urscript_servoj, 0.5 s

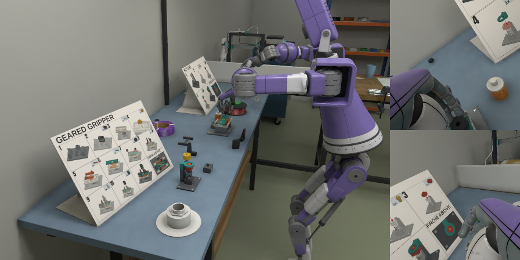R joints 100 87 -76 131 -142 76 -45, 497 -371 226, 66 24 -71, 34 -94 0, 30, tips 16 16 107, 16 78 108, 6 44 74, -10 40 66. L joints 108 17 -97 105 47 -82 95, 499 -49 88, 1 -3 -100, -100 0 -1, 17, tips 15 -30 124, 24 -63 125, 6 -61 125, -10 -43 55. Torso joints 472. Base. Camera 162 1513 657, 28 -87 -39, -95 -31 0
servoj([1.7514, 1.5191, -1.3322, 2.2884, -2.4749, 1.3245, -0.7794]) # right
rq_move(176) # right
set_thumb([0.016, 0.016, 0.107]) # right
set_index([0.016, 0.078, 0.108]) # right
set_middle([0.006, 0.044, 0.074]) # right
set_ring([-0.010, 0.040, 0.066]) # right
servoj([1.8819, 0.2975, -1.7003, 1.8362, 0.8182, -1.4348, 1.6518]) # left
rq_move(211) # left
set_thumb([0.015, -0.030, 0.124]) # left
set_index([0.024, -0.063, 0.125]) # left
set_middle([0.006, -0.061, 0.125]) # left
set_ring([-0.010, -0.043, 0.055]) # left
set_torso([0.472])
set_base([0.000, 0.000, 0.0000])

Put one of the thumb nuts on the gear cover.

servoj([1.7515, 1.5187, -1.3322, 2.2888, -2.4751, 1.3253, -0.7792]) # right
set_index([0.016, 0.078, 0.107]) # right
set_ring([-0.010, 0.040, 0.065]) # right
servoj([1.8694, 0.3050, -1.7058, 1.8364, 0.8002, -1.4158, 1.6504]) # left
rq_move(250) # left
set_thumb([0.016, -0.041, 0.121]) # left
set_index([0.023, -0.057, 0.124]) # left
set_middle([0.006, -0.056, 0.123]) # left
set_ring([-0.010, -0.043, 0.056]) # left
